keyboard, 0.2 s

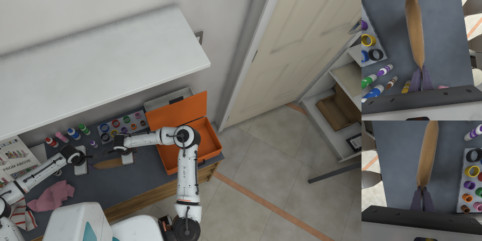R -256 1207 319, 0 100 0, -22 0 97, 6. L -461 1207 272, 1 100 0, 22 0 -98, 6. Base. Camera 1281, 0 91 40, 100 1 0

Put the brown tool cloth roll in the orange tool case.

R> d2 r25 s12 x2 L> d3 r24 s12 x1
